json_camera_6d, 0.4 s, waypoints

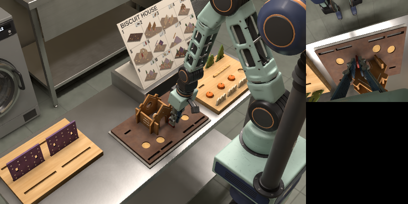R 88 71 1538, -15 61 78, -71 48 -52, 13. Base. Camera 1196, 0 -71 -70
{"arm": {"position": [0.088, 0.071, 1.538], "rotation": [0.689, 0.629, -0.360, -0.708, 0.479, -0.518], "gripper": 0.013}, "base": [0.000, 0.000, 0.000]}

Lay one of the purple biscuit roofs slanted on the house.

{"arm": {"position": [0.088, 0.064, 1.531], "rotation": [0.689, 0.632, -0.354, -0.708, 0.484, -0.514], "gripper": 0.013}, "base": [0.000, 0.001, 0.000]}
